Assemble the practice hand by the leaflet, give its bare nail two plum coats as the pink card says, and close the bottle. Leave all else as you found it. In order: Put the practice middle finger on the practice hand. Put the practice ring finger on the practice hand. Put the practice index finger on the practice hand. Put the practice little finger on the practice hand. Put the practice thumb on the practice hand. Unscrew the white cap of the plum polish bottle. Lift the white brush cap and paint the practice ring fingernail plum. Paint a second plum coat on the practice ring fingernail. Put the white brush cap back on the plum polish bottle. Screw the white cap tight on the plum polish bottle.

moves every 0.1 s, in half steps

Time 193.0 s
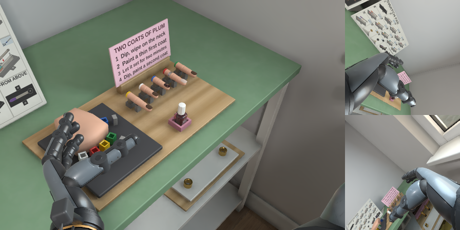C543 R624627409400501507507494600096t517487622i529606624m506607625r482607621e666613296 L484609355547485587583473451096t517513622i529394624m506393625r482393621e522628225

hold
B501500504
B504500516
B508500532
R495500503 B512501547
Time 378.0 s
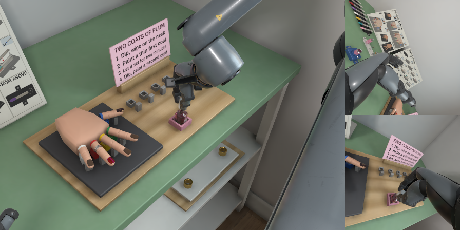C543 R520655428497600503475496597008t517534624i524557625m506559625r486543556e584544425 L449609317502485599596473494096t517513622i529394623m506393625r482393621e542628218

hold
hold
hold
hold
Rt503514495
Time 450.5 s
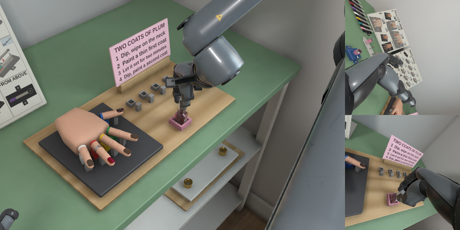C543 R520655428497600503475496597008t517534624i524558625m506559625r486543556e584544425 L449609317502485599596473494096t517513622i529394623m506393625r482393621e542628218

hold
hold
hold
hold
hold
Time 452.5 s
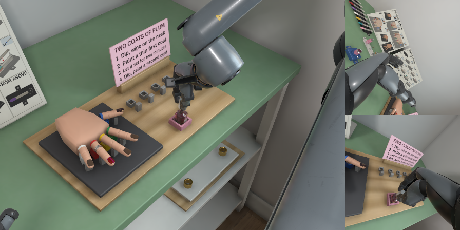C543 R520655428497600503475496597008t517534624i524558625m506559625r486543556e584544425 L449609317502485599596473494096t517513622i529394623m506393625r482393621e542628218

hold
hold
hold
hold
hold
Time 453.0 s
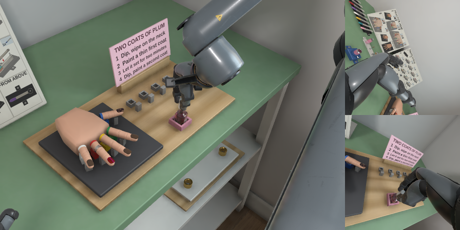C543 R520655428497600503475496597008t517534624i524558625m506559625r486543556e584544425 L449609317502485599596473494096t517513622i529394623m506393625r482393621e542628218

hold
hold
hold
hold
hold
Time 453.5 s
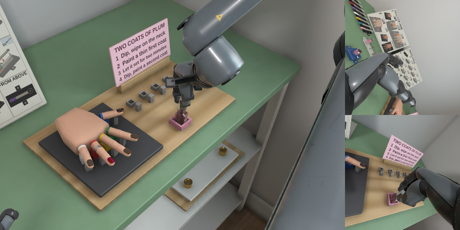C543 R520655428497600503475496597008t517534624i524558625m506559625r486543556e584544425 L449609317502485599596473494096t517513622i529394623m506393625r482393621e542628218

hold
hold
hold
hold
hold
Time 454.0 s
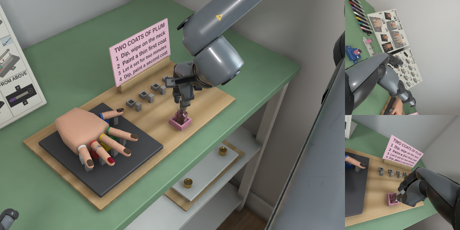C543 R520655428497600503475496597008t517534624i524558625m506559625r486543556e584544425 L449609317502485599596473494096t517513622i529394623m506393625r482393621e542628218

hold
hold
hold
hold
hold
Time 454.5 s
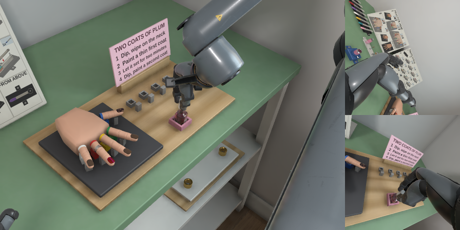C543 R520655428497600503475496597008t517534624i524558625m506559625r486543556e584544425 L449609317502485599596473494096t517513622i529394623m506393625r482393621e542628218

hold
hold
hold
hold
hold
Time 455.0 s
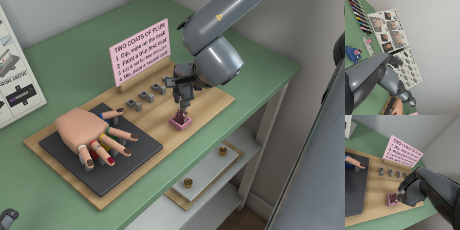C543 R520655428497600503475496597008t517534624i524558625m506559625r486543556e584544425 L449609317502485599596473494096t517513622i529394623m506393625r482393621e542628218

hold
hold
hold
hold
hold
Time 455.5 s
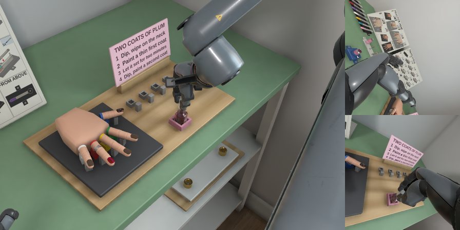C543 R520655428497600503475496597008t517534624i524558625m506559625r486543556e584544425 L449609317502485599596473494096t517513622i529394623m506393625r482393621e542628218

hold
hold
hold
hold
hold
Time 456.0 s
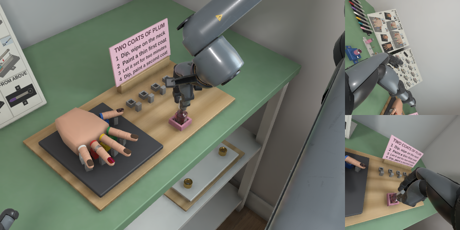C543 R520655428497600503475496597008t517534624i524558625m506559625r486543556e584544425 L449609317502485599596473494096t517513622i529394623m506393625r482393621e542628218

hold
hold
Rt501515495i500493498m500494498
hold
hold
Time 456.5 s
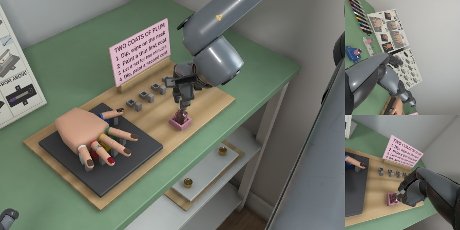C543 R520655428497600503475496597008t517534624i524558625m506559625r486543556e584544425 L449609317502485599596473494096t517513622i529394623m506393625r482393621e542628218

hold
hold
hold
hold
hold
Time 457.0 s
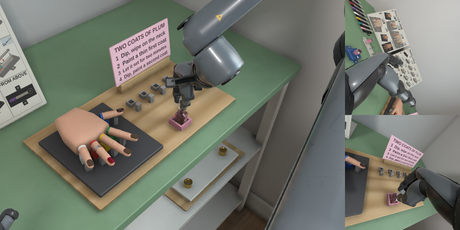C543 R520655428497600503475496597008t517534624i524558625m506559626r486543556e584544425 L449609317502485599596473494096t517513622i529394623m506393625r482393621e542628218

hold
hold
hold
hold
hold
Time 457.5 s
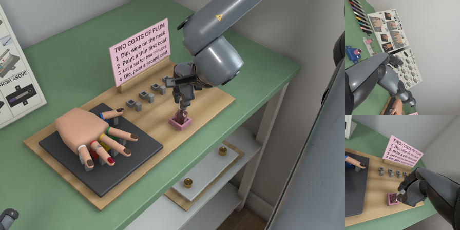C543 R520655428497600503475496597008t517534624i524558625m506559626r486543556e584544425 L449609317502485599596473494096t517513622i529394623m506393625r482393621e542628218

hold
hold
hold
hold
hold
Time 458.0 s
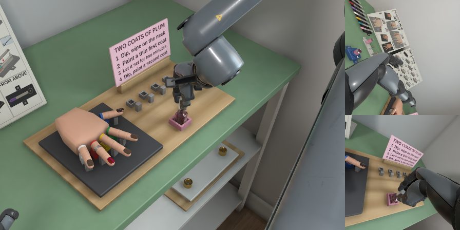C543 R520655428497600503475496597008t517534624i524558625m506559626r486543556e584544425 L449609317502485599596473494096t517513622i529394623m506393625r482393621e542628218

hold
Rt503513496i500492497m500493497
hold
hold
hold
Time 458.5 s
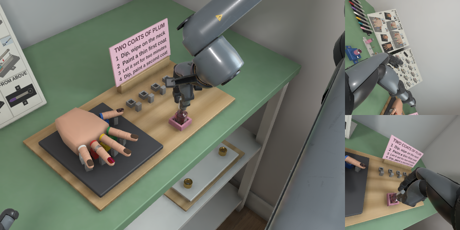C543 R520655428497600503475496597008t517534624i524558625m506559625r486543556e584544425 L449609317502485599596473494096t517513622i529394623m506393625r482393621e542628218

hold
hold
hold
hold
hold
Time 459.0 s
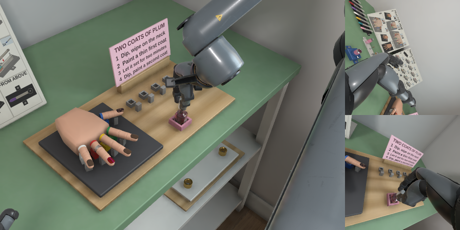C543 R520655428497600503475496597008t517534624i524558625m506559625r486543556e584544425 L449609317502485599596473494096t517513622i529394623m506393625r482393621e542628218

hold
hold
hold
hold
hold
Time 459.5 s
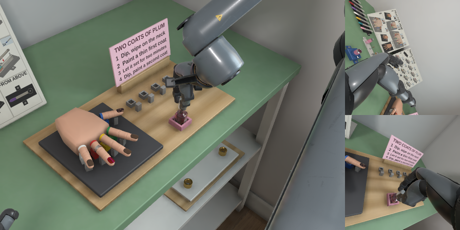C543 R520655428497600503475496597008t517534624i524558625m506559625r486543556e584544425 L449609317502485599596473494096t517513622i529394623m506393625r482393621e542628218

hold
hold
hold
hold
hold
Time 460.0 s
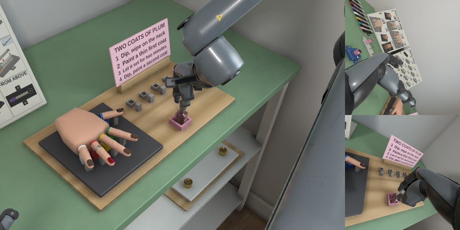C543 R520655428497600503475496597008t517534624i524558625m506559625r486543556e584544425 L449609317502485599596473494096t517513622i529394623m506393625r482393621e542628218

hold
hold
hold
hold
hold
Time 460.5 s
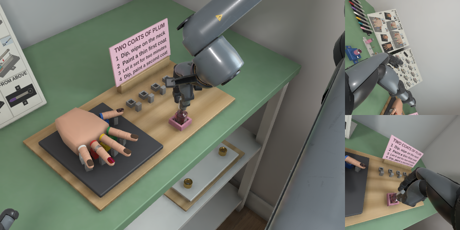C543 R520655428497600503475496597008t517534624i524558625m506559625r486543556e584544425 L449609317502485599596473494096t517513622i529394623m506393625r482393621e542628218

hold
hold
hold
Rt501514495
hold
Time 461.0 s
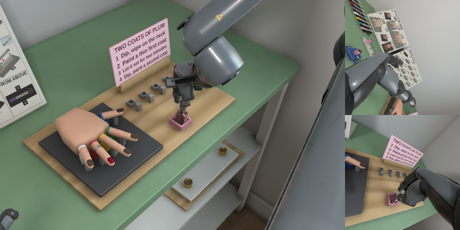C543 R520655428497600503475496597008t517534624i524558625m506559625r486543556e584544425 L449609317502485599596473494096t517513622i529394623m506393625r482393621e542628218

hold
hold
hold
hold
hold
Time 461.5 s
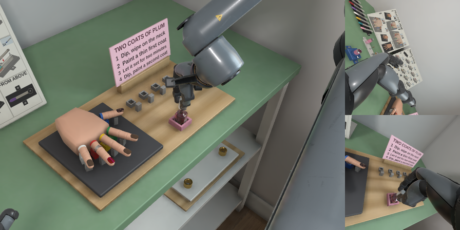C543 R520655428497600503475496597008t517534623i524558625m506559625r486543556e584544425 L449609317502485599596473494096t517513622i529394623m506393625r482393621e542628218

hold
hold
hold
hold
hold
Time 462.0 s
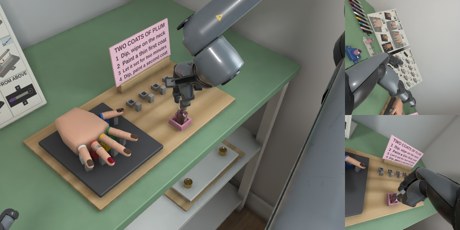C543 R520655428497600503475496597008t517534623i524558625m506559625r486543556e584544425 L449609317502485599596473494096t517513622i529394623m506393625r482393621e542628218

Rt502513496m500492496
hold
hold
hold
hold
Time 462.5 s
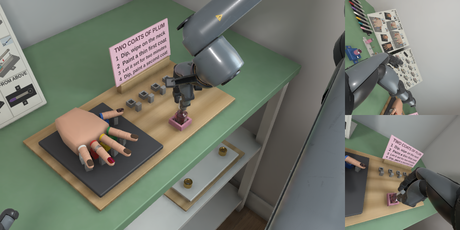C543 R520655428497600503475496597008t517534623i524558625m506559625r486543556e584544425 L449609317502485599596473494096t517513622i529394623m506393625r482393621e542628218

hold
hold
hold
hold
hold
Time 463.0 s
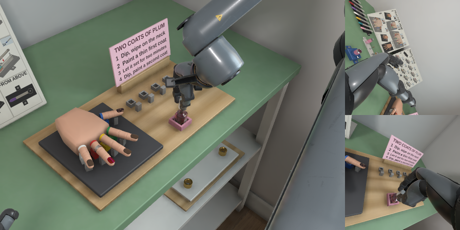C543 R520655428497600503475496597008t517534623i524558625m506559625r486543556e584544425 L449609317502485599596473494096t517513622i529394623m506393625r482393621e542628218

hold
hold
hold
hold
hold
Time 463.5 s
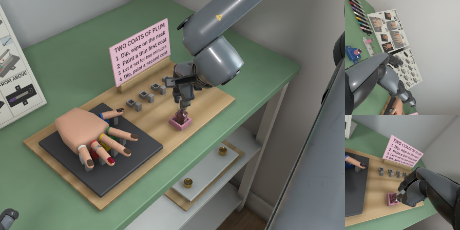C543 R520655428497600503475496597008t517534623i524558625m506559625r486543556e584544425 L449609317502485599596473494096t517513622i529394623m506393625r482393621e542628218

R500492500
R500484498
R499482496e521504497
R495484495e518506499
R496488497e514504498
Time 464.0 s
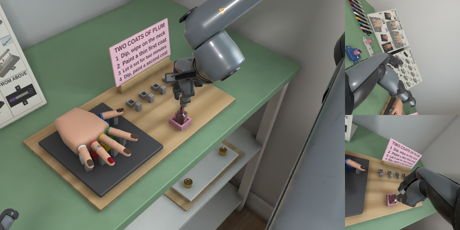C543 R519651427497600504475496597008t517534623i524558625m506559625r486543556e588544424 L449609317502485599596473494096t517513622i529394623m506393625r482393621e542628218

R498488500e517504497
R500488500e517504497
R500486498e517504497
R500486498e517502495
R500486500e517502495
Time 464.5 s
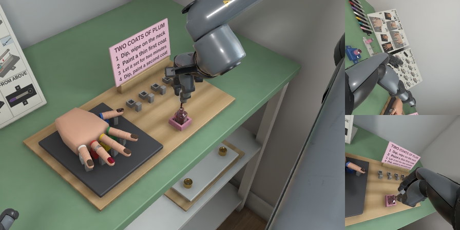C543 R519648427497600504475496597008t517534623i524558625m506559625r486543556e593545423 L449609317502485599596473494096t517513622i529394623m506393625r482393621e542628218

R500482500e517502495
R500482500e519502495
R500488500
hold
R500500500
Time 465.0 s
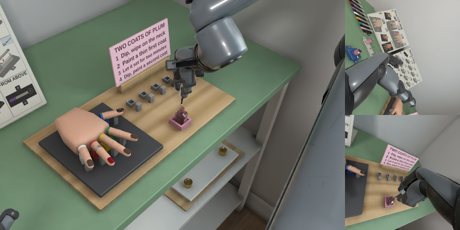C543 R519644427497600504475496597008t517534623i524558625m506559625r486543556e596545422 L449609317502485599596473494096t517513622i529394623m506393625r482393621e542628218

hold
hold
hold
R495490493
R488480484500502502500
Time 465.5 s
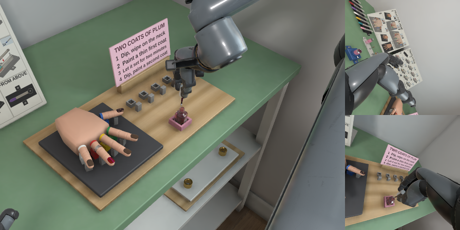C543 R519643426497600504475496597008t517534623i524558625m506559625r486543556e596545422 L449609317502485599596473494096t517513622i529394623m506393625r482393621e542628218

R483480469500508510500
R481486456501512518500
R482496448500514524500
R482504448499516528500
R484508449499518528500
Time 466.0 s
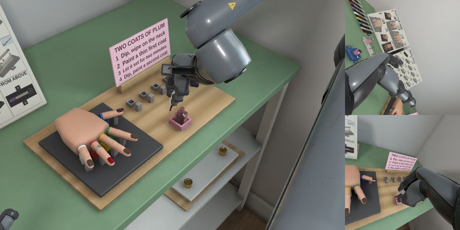C543 R513641415479598505487493599008t517534623i524558625m506559625r486543556e589545424 L449609317502485599596473494096t517513622i529394623m506393625r482393621e542628218

R484510449499518528500e419502513
R483510446501518529500e381482507
R484506451501518529500e360476491
R484506453501518529500t502515495e370496487
R484508451501518529500t502516495i500492497e390530488
